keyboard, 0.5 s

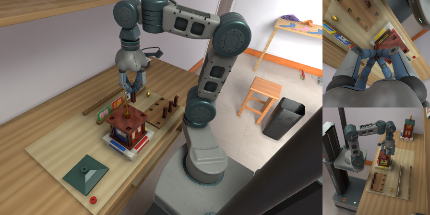R -80 406 537, 0 100 0, -56 0 -83, 9, tips 0 -14 156, 15 0 157, 0 14 157, -13 0 158. Base. Camera 655, 5 68 73, 100 -8 0

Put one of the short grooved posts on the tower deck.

> a60 r26 s51 x9
